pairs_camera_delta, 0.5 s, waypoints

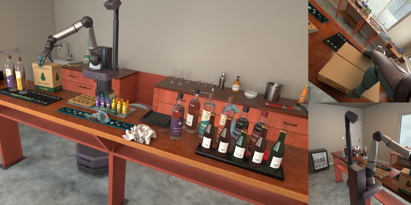R -938 -331 1896, -9 93 35, -24 32 -92, 96, tips 15 -23 116, 21 116 118, 4 114 121, -12 114 117, -28 106 101. Base. Camera 674, 9 -93 -35

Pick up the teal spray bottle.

position x=+66 y=+15 z=-22 rotation rx=+0.0 ry=-0.1 rz=-0.1 thumb thumb_x=-1 thumb_y=+2 thumb_z=+0 index index_x=+0 index_y=-6 index_z=+3 middle middle_x=+1 middle_y=-6 middle_z=+2 ring ring_x=+1 ring_y=-2 ring_z=+1 little little_x=+0 little_y=+0 little_z=+0 | base forward=+0 left=+0 turn_left=+0.0
